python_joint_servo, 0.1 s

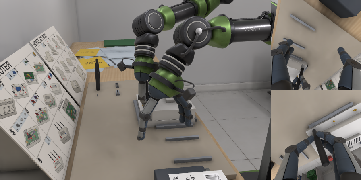R joints -31 23 58 22 -57 135, 532 79 101, -7 -14 -99, -36 -92 15, 5, tips 0 -12 145, 12 10 146, -12 10 146. L joints 1 -2 90 -19 -52 -149, 511 258 108, 0 0 -100, 91 42 0, 122, tips 0 70 145, 12 -69 146, -12 -69 146. Torso joints 776. Base. Camera 643 804 435, -10 -92 -38, -99 11 -1
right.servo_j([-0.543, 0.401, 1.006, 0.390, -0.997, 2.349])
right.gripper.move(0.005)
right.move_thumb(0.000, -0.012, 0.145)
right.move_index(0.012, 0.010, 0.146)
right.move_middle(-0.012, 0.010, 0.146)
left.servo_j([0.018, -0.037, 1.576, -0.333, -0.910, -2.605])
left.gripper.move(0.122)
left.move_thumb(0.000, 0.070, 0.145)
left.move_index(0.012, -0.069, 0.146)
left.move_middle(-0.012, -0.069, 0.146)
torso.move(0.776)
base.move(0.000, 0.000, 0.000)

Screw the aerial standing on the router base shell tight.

right.servo_j([-0.567, 0.372, 1.050, 0.179, -0.888, 2.796])
right.gripper.move(0.000)
right.move_thumb(0.000, 0.000, 0.140)
right.move_index(0.012, 0.003, 0.143)
right.move_middle(-0.012, 0.002, 0.142)
left.servo_j([0.018, -0.038, 1.576, -0.334, -0.910, -2.605])
left.move_index(0.012, -0.069, 0.147)
